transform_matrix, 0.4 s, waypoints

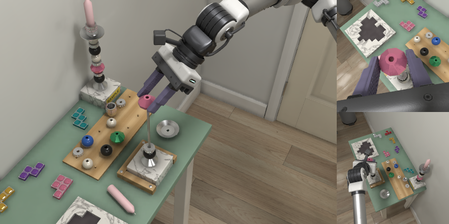R 741 198 275, 45 56 -70, 79 -62 0, 40. Camera 447 782 977, 26 -61 -75, -92 -40 1
matrix: 0.430 0.785 0.446 0.741 0.549 -0.619 0.561 0.198 0.717 0.004 -0.697 0.275; gripper: 0.040

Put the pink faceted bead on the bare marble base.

matrix: 0.429 0.785 0.447 0.741 0.550 -0.619 0.560 0.198 0.716 0.006 -0.698 0.178; gripper: 0.034
